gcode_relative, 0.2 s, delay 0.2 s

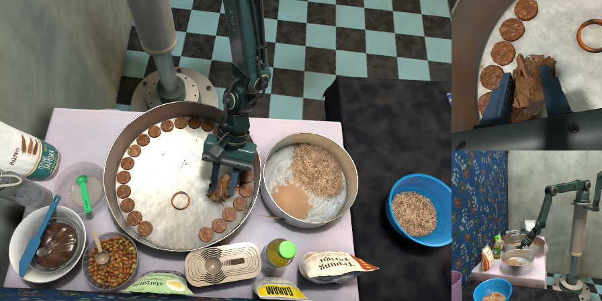R 510 232 539, 63 -12 -77, -18 -98 0, 30. Camera 708 235 1262, -38 0 -93, -5 100 2

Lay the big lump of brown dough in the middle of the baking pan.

G91 G1 X-2.2 Y0.7 Z12.1 A0.0 B0.0 C0.0 S30.4
